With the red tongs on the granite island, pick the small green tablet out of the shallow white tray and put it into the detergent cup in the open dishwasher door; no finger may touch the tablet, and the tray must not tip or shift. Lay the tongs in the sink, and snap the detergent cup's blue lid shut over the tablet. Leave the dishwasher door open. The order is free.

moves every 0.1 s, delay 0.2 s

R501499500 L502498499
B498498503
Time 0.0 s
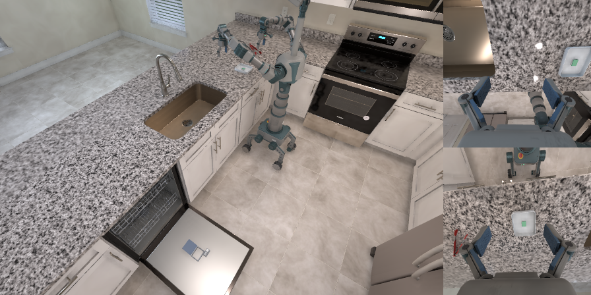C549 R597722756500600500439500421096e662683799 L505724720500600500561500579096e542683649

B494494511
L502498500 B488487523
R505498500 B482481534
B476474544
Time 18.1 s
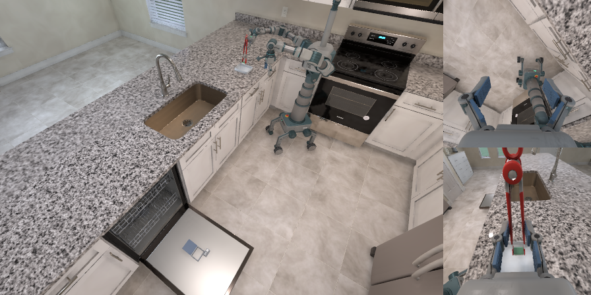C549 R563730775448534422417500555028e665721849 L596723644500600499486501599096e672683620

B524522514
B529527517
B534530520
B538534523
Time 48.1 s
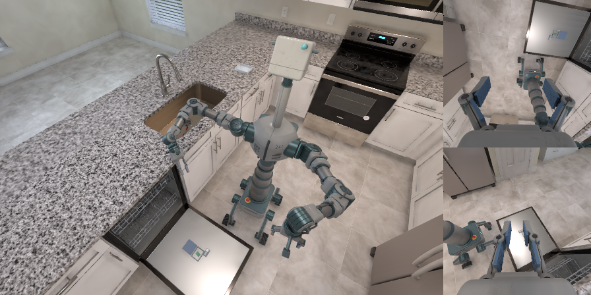C549 R448762421542556429415496447023e455727534 L569726317500600499412501547096e632706354

R505543451494515496500
R504549458495516497500
R503555468496518497500
R502561477498518498497
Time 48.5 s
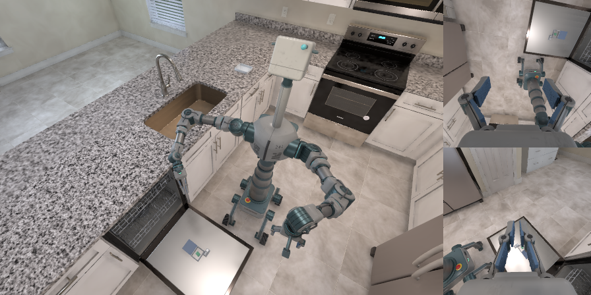C549 R450778397531546417407499464009e448737519 L569726317500600499412501547096e632706354

R500565487500518499500
R498565496502518499500
R496566505503518500500
R495567510504518501500
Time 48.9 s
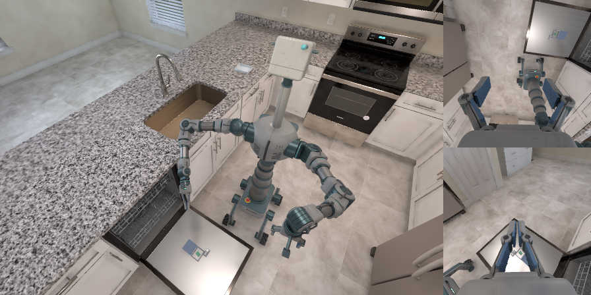C549 R450804386510542410401502489003e446747507 L569726317500600499412501547096e632706354

R496568512505517501500
R497567513505517500500
R497567513505517500500
R497567513505517500500e516537470
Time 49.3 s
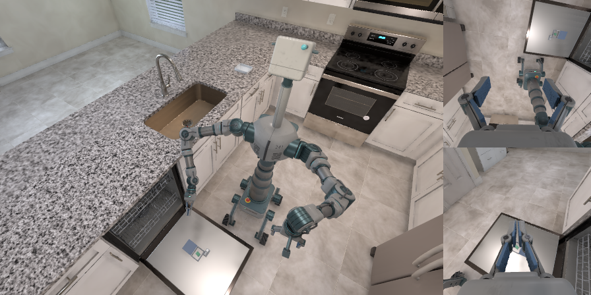C549 R447834388488546412401502515003e446756496 L569726317500600499412501547096e632706354

R497565512505517500500
R498565512505517501500
R498561512505516500500
R498553511505514500500
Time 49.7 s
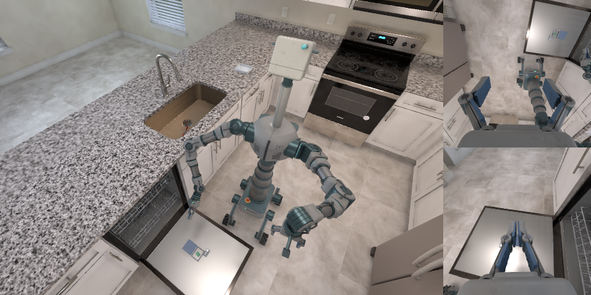C549 R445863393468552421408502539003e453772485 L569726317500600499412501547096e632705354

R499541509504511500500
R500526506502508500500
R501513504
hold
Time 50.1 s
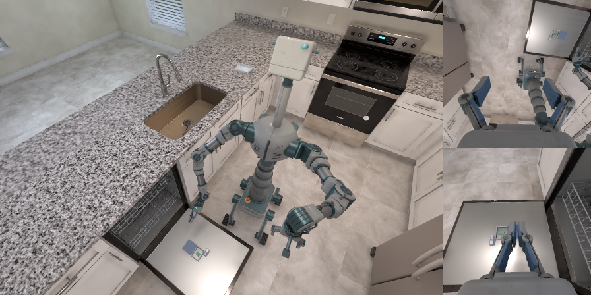C549 R444887397453556432417499556003e465788476 L569726317500600499412501547096e632706354

hold
hold
R501500500 L501500501
R501503500e501506498 L501504501e496505499
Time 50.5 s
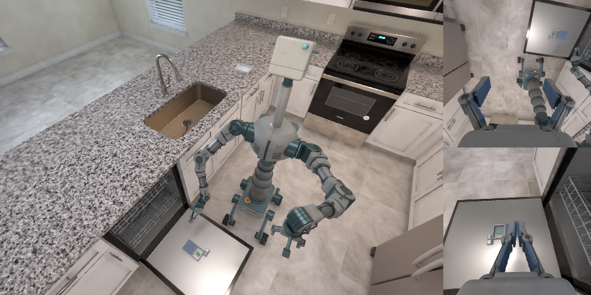C549 R444890398451557434419499559003e468791475 L569726317500600499412501547096e632706354

R501508501e501513502 L501509500501500500500e496511499
R501513501e501519505 L501513500e496515498
R501517501501500500500e501523505 L501516500e498518497
R501520502e502525504 L501521501e499522496
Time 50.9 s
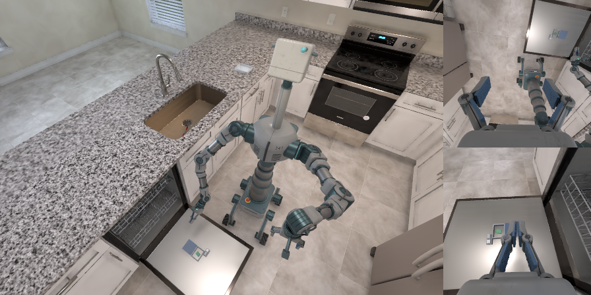C549 R444894398451557434419499559003e468794475 L569729316500600500412500547096e632708354

R501523502e505527501 L501524501e500524495
R501523502e505527501 L501524501e499523496
R501520501e502524501 L501520500e498521496
R501518501e500522501 L501518501e498520496
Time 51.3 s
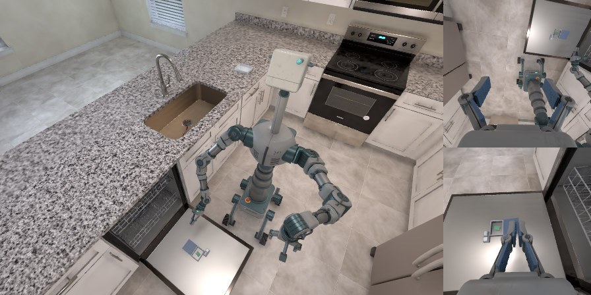C549 R444904399451558435419498559003e469804477 L569740316500600500412500547096e633717352

R501518501e500523501 L501518501e498520496
R501517501e499522502 L501518501e498520496
R501518501e499523501 L501519501501500500500e498521495
R500518501500500500500e498522501 L501518501e498520495
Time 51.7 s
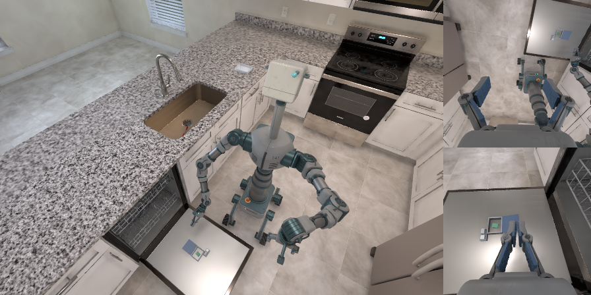C549 R444913399451558435419498559003e469814478 L569749316500600500412500547096e634726351

R500519501e499523501 L501520501e498521495
R501520501e500524501 L501521501e499522494
R502519501500500500500e499523501 L501519501e498522494
R501519501e499523501 L501519501e498522494
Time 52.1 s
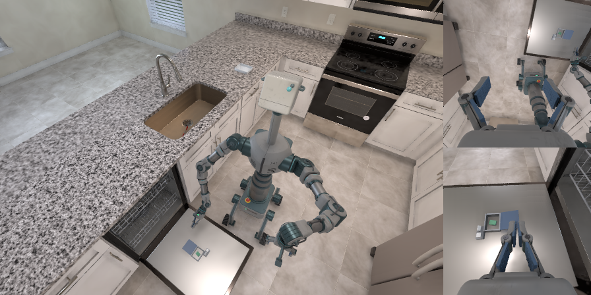C549 R444923399451558435419498559003e468824480 L569758316500600501412500547096e635735349

R500518500e499523501 L501518501e498521494
R501519501500500500500e499523501 L501519501e498521494
R500519501e499523501 L501520501e499521494
R500519501e499523501 L501520500e499521494
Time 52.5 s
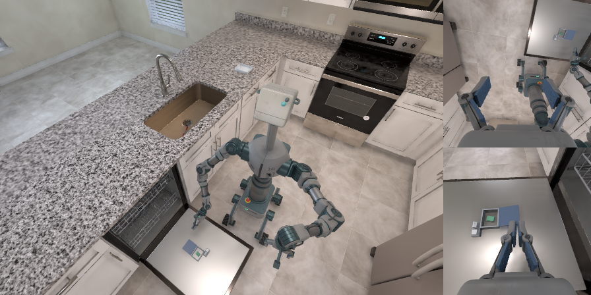C549 R445932399451558435419498559003e467834481 L569767316500600501412500547096e635745346

R501518500e499523501 L501518501e498521494
R501518500e500524501 L501519501e498522494
R500517500e499522501 L501518501e498520494
R500517500e499522501 L501517501e498520494
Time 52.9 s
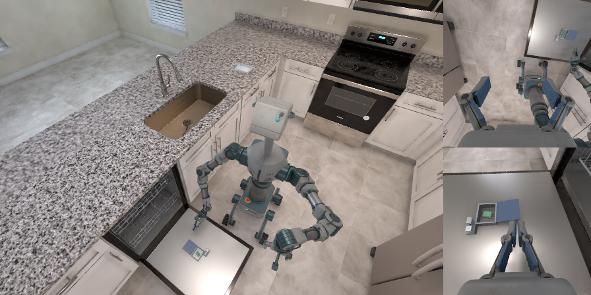C549 R445941399451558435419498559003e466844482 L569777316500600501412500547096e637754344

R500517499e499523501 L501517502e498520494
R500517499e500524501 L501517502e499521494
R500516499e500523502 L501516502e499520494
R499512499e498521503 L502512502e498518494
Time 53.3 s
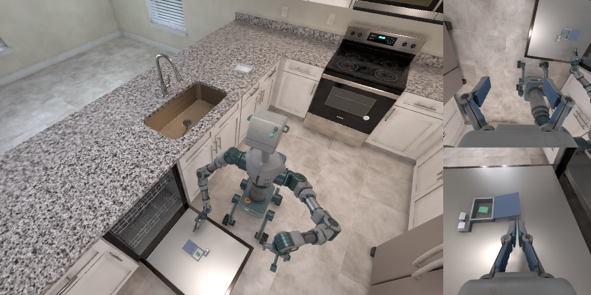C549 R445950399451558435419498559003e466854483 L569785316500600501412500547096e637763342

R499507499499500500500e497518504 L502508502499500500500e497515495
R499503498e500513503 Le498509497
R499499499499500501500 L501499502
L501497502
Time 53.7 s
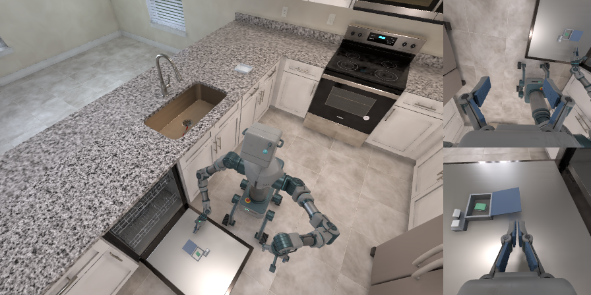C549 R444955398451558435419498559003e464862485 L569791316500600500412500547096e638771339

hold
R501501501
hold
R500502500 L501500501
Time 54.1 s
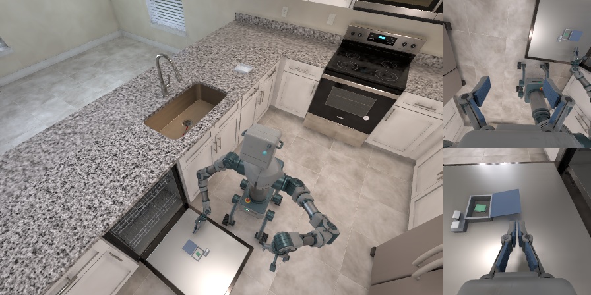C549 R444955398450557435419498559003e465864486 L570790317500600500412500547096e638771339

R497512498
R494523494
R491531490500501500500
R489530487
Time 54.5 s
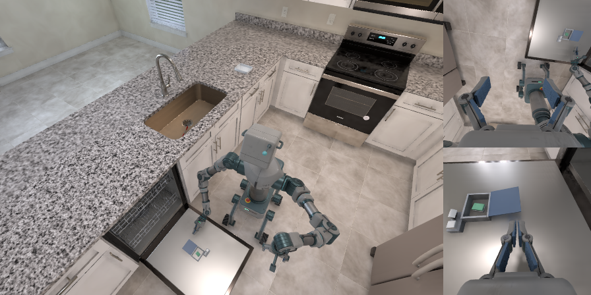C549 R443959397450557434419498559003e466865484 L570790317500600500412500547096e638771339

R487517484
R487504481
R491493482
R497486486
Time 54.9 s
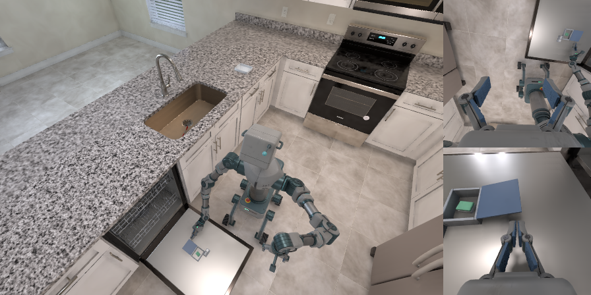C549 R437970390450557435420498560003e475872471 L570790317500600500412500547096e638771339

R501479491
R506475493
R511474493
R515474489
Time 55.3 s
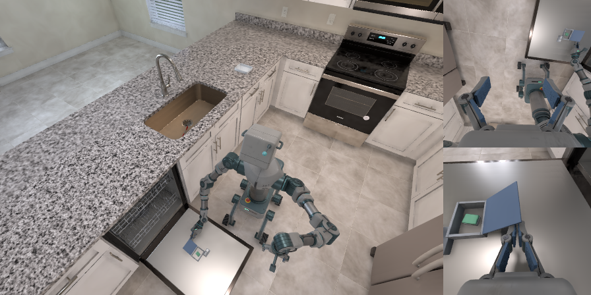C549 R436963385450557435420498560003e472871469 L570790317500600500412500547096e638771339

R519477484
R522481480
R523487477
R524493475
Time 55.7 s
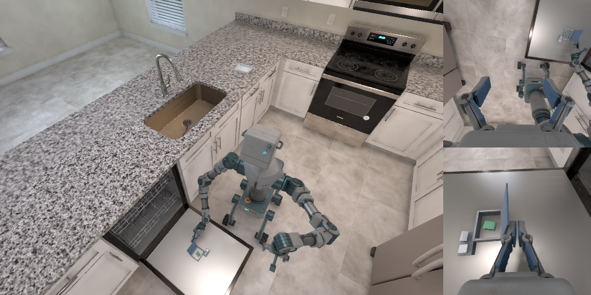C549 R443953379450557435420498560003e468868473 L570790317500600500412500547096e638771339

R524500474
R523506474
R519512476
R515515478
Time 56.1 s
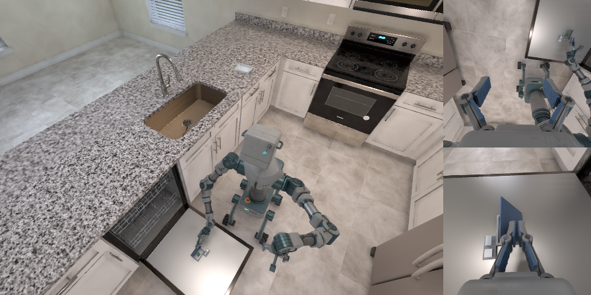C549 R453952367450557435420498560003e472870466 L570790317500600500412500547096e638771339

R512515481
R508512486
R504506493
hold
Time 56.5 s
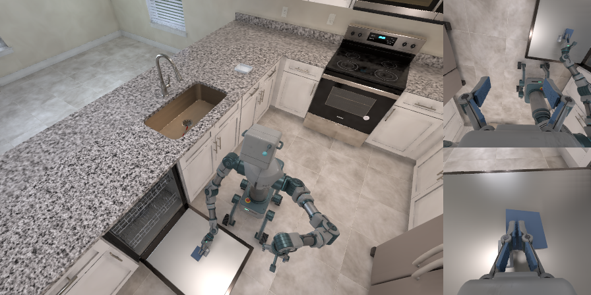C549 R459959358450557435420498560003e482874454 L570790317500600500412500547096e638771339

hold
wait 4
R499498501
hold
hold
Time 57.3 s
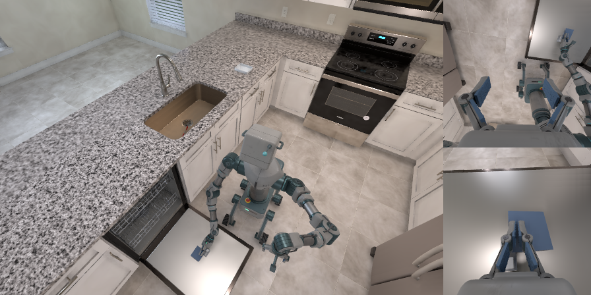C549 R460961357450557435420498560003e485874450 L570790317500600500412500547096e638771339

hold
R500499501
R500501501
R501502500
R501502500
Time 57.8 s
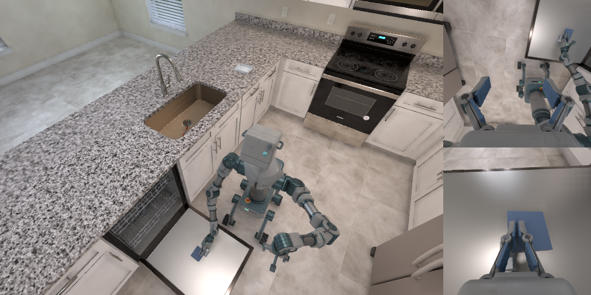C549 R460961357450557435420498560003e485874450 L570790317500600500412500547096e638771339

R500502501
R499502501
R499503501
R500503501
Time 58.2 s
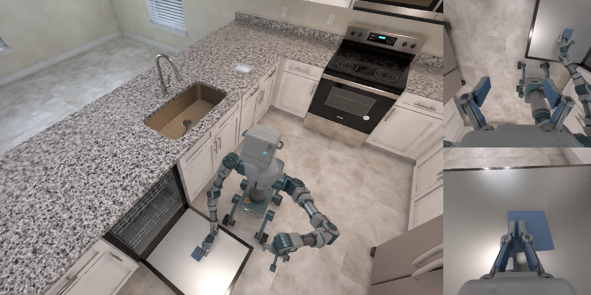C549 R460962357450557435420498560003e487874449 L570790317500600500412500547096e638771339

R499504501
R500502500
R500498501500500500500
hold
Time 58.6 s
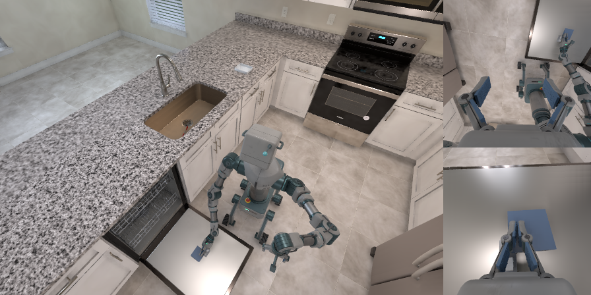C549 R460964357450557435420498560003e488874447 L570790317500600500412500547096e638771339

hold
hold
hold
hold
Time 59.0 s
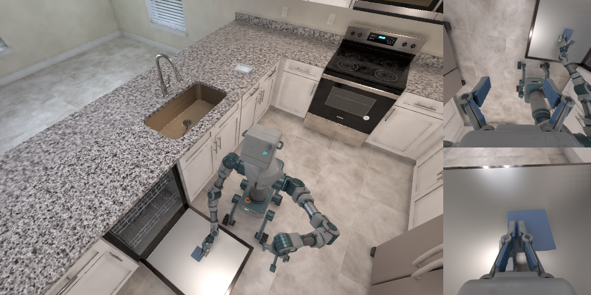C549 R460964357450557435420498560003e488874447 L570790317500600500412500547096e638771339

R500496501
R500487501
R499476502500500500532
R501464503
R504457506500500500540
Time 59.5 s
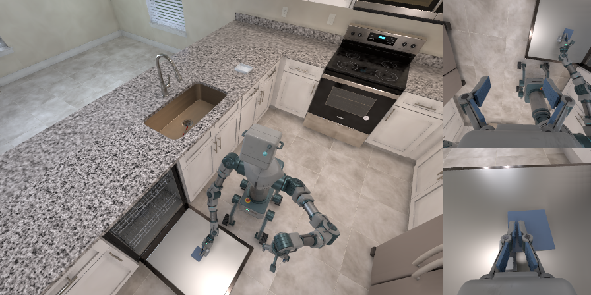C549 R460962357450557435420498560003e486874449 L570790316500600500412500547096e638771339

R506455508500500500540
R505457508500500500540
R504466506500500500540
R503476504500500500527 L500499501
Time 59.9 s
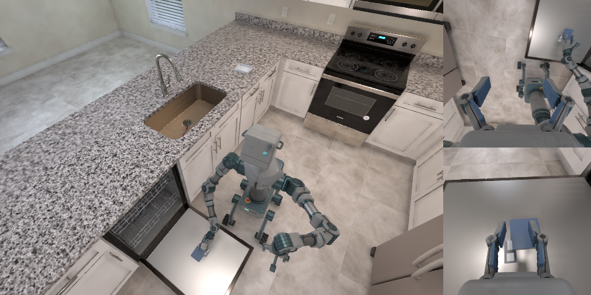C549 R461945359450557435420498560053e475871461 L570790317500600500412500547096e638771339

R502487503
hold
hold
hold
